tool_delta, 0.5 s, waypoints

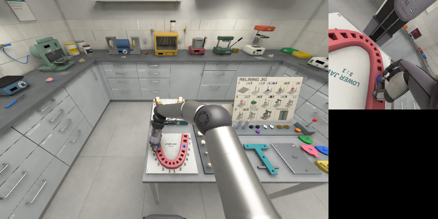R -37 552 309, 0 100 1, -31 1 -95, 15, tips 14 20 90, 14 59 92, 5 36 62, -9 34 55. Base. Camera 567, 0 67 74, 100 0 0

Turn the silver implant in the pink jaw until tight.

R500501499499500460500i500500500m500501500r500499499
